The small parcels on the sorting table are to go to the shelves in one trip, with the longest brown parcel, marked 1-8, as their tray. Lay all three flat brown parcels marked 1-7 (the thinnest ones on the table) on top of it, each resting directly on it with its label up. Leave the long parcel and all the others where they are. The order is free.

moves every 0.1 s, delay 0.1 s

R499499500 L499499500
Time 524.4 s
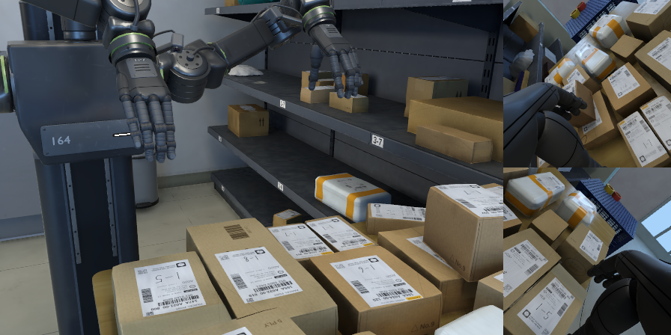C518 R467541404500600500544500410081t513490603i518589604m503590605r489590602l476588586e384474410 L534530464500600500456500590081t513510603i518411604m503411605r489410602l476412586e516503558

R499500500
L498500500
R498500501e502496499 L498500501e499495501
R498500501e503493498 L498500501e498491502
Re505489497 Le498487503
Re506488497 Le498485503
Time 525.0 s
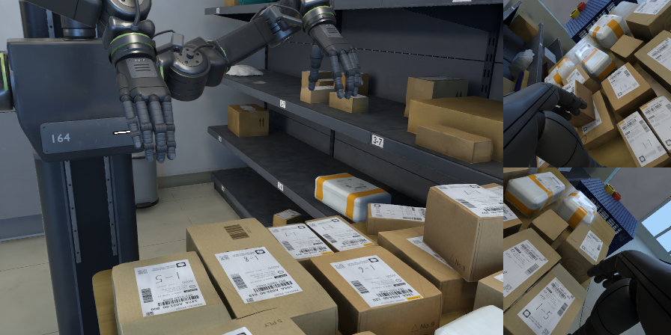C518 R467541404500600500545500410081t513490603i518589604m503590605r489590602l476588586e385472410 L534530464500600500456500590081t513510603i518411604m503411605r489410602l476412586e515501558

Re507487496 Le498482503
Re508485496 Le498479502
Re509484496 Le498477502
Re510483496 Le499476502
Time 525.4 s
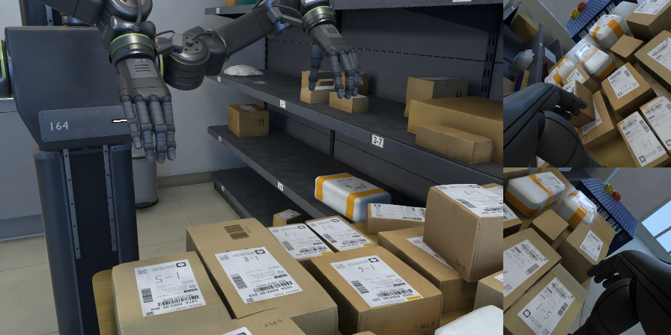C518 R467541404500600500544500410081t513490603i518589604m503590605r489590602l476588586e387468409 L534530464500600500456500590081t513510603i518411604m503411605r489410602l476412586e515494559

Re511483495 Le499475501
Re511483495 Le500473501
Re512483495 Le500473500
Re512484495 Le501473499
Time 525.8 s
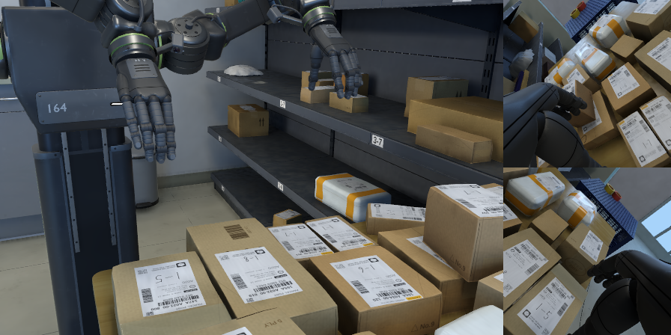C518 R467541404500600500545500410081t513490603i518589604m503590605r489590602l476588586e391462407 L534530464500600500456500590081t513510603i518411604m503411605r489410602l476412586e514485560

Re512484495 Le502473499
Re512485495 Le503473498
Re512485495 Le504474497
Re512487496 Le504476497
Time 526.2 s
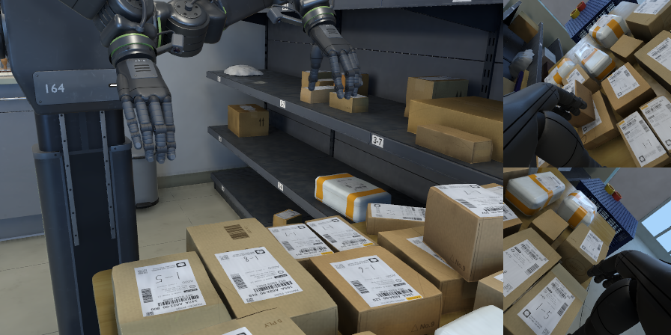C518 R467541404500600500544500410081t513490603i518589604m503590605r489590602l476588586e395457405 L534530464500600500456500590081t513510603i518411604m503411605r489410602l476412586e515477559

Re511488496 Le504479497
Re509491497 Le504482497
Re507492497 Le504485497
Re506494498 Le503489497
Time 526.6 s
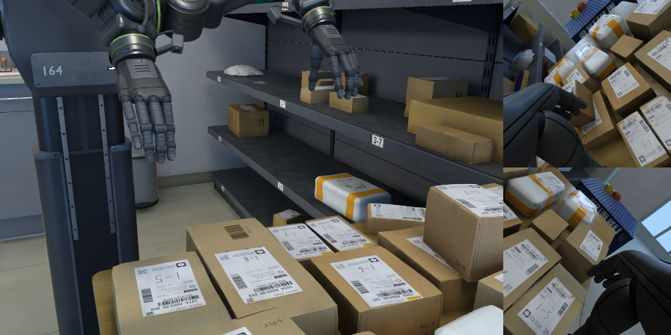C518 R467541404500600500544500410081t513490603i518589604m503590605r489590602l476588586e398453404 L534530464500600500456500590081t513510603i518411604m503411605r489410602l476412586e516470558

R498498500e505495498 L499498500e503492498
L499498501e502495499
R499498501
R499499501
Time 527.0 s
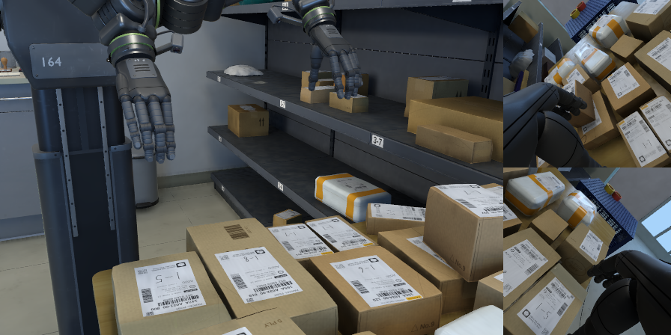C518 R467541404500600500545500410081t513490603i518589604m503590605r489590602l476588586e399452403 L534530464500600500456500590081t513510603i518411604m503411605r489410602l476412586e517468558

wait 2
Li500499500
Lt500504499i500495498m500498499r500499500
Lt499511494i500487493m500491495r500495497l500498498
Lt500517490i500482489m500486492r500491495l500494496
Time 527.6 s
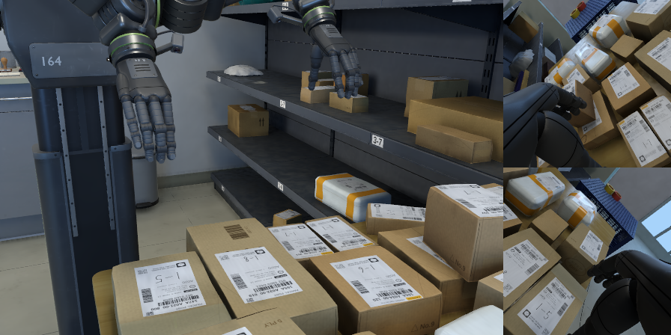C518 R467541404500600500544500410081t513490603i518589604m503590605r489590602l476588586e399452403 L534530464500600500456500590081t512518600i518404601m503405602r489407601l477412585e517468558

Lt500516488i500484488m500485490r500484489l499487490
Lt500511491i500489490l498486487
Lm500492493
Lr500494495
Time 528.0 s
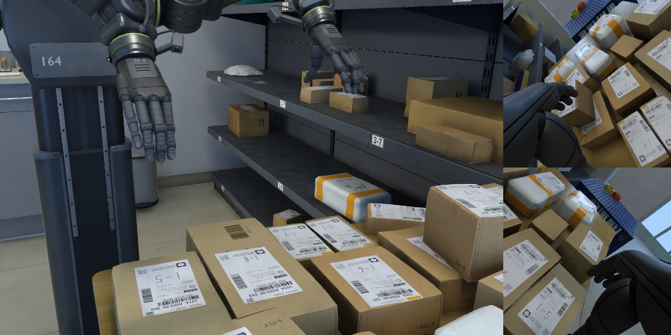C518 R467541404500600500544500410081t513490603i518589604m503590605r489590602l476588586e399452403 L534530464500600500456500590081t512531590i518391591m503392593r489393591l475400576e517468558

hold
R496499500 L500501501t501497503i500504504m500505504r500505504l501504504
R488499496e488505490 L504507502500503499500t501491507i500510508m500511509r500512509l501505505
R479499493e477510483 L511515503500506499500t500489508i500512509m500512509r500512509l501505505
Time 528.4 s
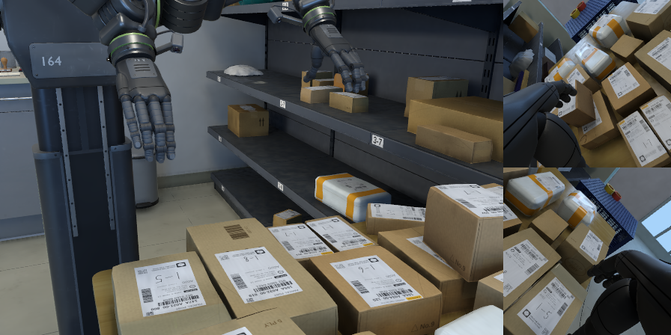C518 R466541404500600500544500410081t513490603i518589604m503590605r489590602l476588586e398452403 L535531464500600500456500590081t513528593i518394594m503395595r489396593l476402578e517468558

R473500490e469514478 L520527505500510499500t500490506i500510506m500511507r500505504l500505504
R473500490e470514480 L528536507500513500500t500494504i500506504m500506503r500505503
R481500493e479510486 L534543509500515500500t500495503i500504503m500503502
L538547511500516500500t500500501i500501501
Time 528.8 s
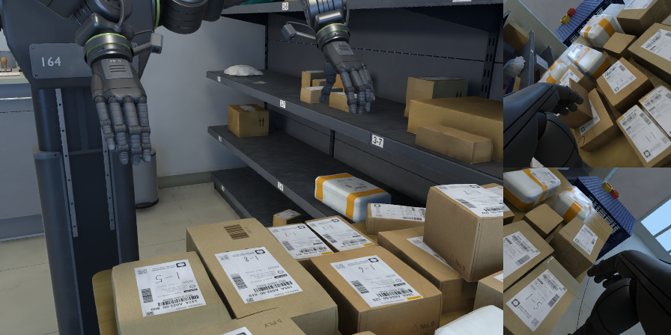C518 R458541400500600500545500410081t513490603i518589604m503590605r489590602l476588586e388456396 L543541466500600500469500595081t513518600i518404601m503405602r489404599l476407582e520470556

L539549512500517499500t500506496i500502501
L540550512500518499500t500501499
L539549511500518499500t500497501i500503501m500501500
L538549510500518499500t500500499i500501500
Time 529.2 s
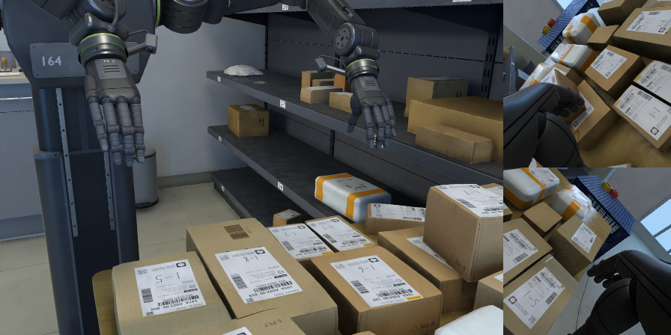C518 R457541401500600500544500410081t513490603i518589604m503590605r489590602l476588586e387456396 L558560470499600500490500600081t513518599i518407602m503405603r489405599l476407582e526480551

L538549510500518499500t500497501
L538548510500518498500t500497501i500502501m500501501
L537546510500517498500t500490504i500506502m500503501
L534542509500515498500t500504499i500499500m500499500
